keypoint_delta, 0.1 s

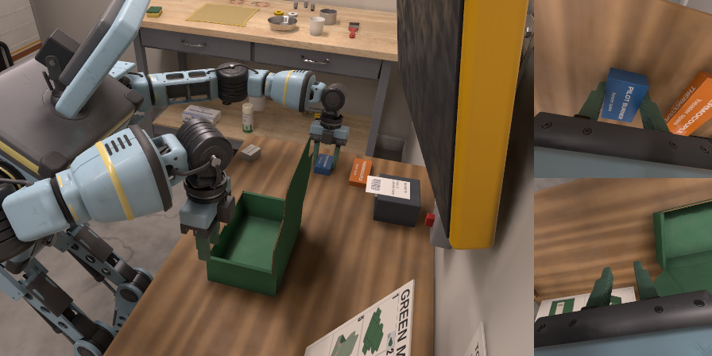R -88 576 566, -1 100 -1, 27 1 96, 32. L 200 786 1141, -6 98 -18, 96 0 -29, 49. Base. Camera 803, 2 60 80, 100 -3 0

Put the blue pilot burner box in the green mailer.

L499499500495500502504500499 B500500500
